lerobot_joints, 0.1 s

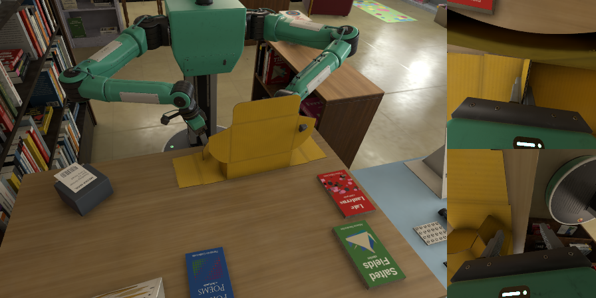R joints 80 44 -84 113 -92 77 -37, 521 -117 46, 1 27 -96, -96 -25 -9, 76. L joints 97 37 -111 100 77 -66 67, 644 175 17, 29 0 -96, 0 -100 0, 2. Torso joints 509. Base. Camera 1338 -258 750, -71 20 -67, 25 97 3
{"right_j1.pos": 79.9, "right_j2.pos": 43.6, "right_j3.pos": -84.4, "right_j4.pos": 113.0, "right_j5.pos": -92.1, "right_j6.pos": 76.5, "right_j7.pos": -36.8, "right_grip.pos": 69, "left_j1.pos": 97.1, "left_j2.pos": 37.1, "left_j3.pos": -110.7, "left_j4.pos": 99.8, "left_j5.pos": 76.9, "left_j6.pos": -65.6, "left_j7.pos": 67.1, "left_grip.pos": 2, "t1.pos": 508.6, "forward.pos": 0.0, "left.pos": 0.0, "turn_left.pos": 0.0}

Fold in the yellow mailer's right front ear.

{"right_j1.pos": 79.7, "right_j2.pos": 40.1, "right_j3.pos": -84.3, "right_j4.pos": 110.8, "right_j5.pos": -92.2, "right_j6.pos": 76.7, "right_j7.pos": -25.9, "right_grip.pos": 86, "left_j1.pos": 95.2, "left_j2.pos": 36.6, "left_j3.pos": -111.5, "left_j4.pos": 98.6, "left_j5.pos": 76.1, "left_j6.pos": -63.9, "left_j7.pos": 66.7, "left_grip.pos": 0, "t1.pos": 506.7, "forward.pos": 0.0, "left.pos": 0.0, "turn_left.pos": 0.0}
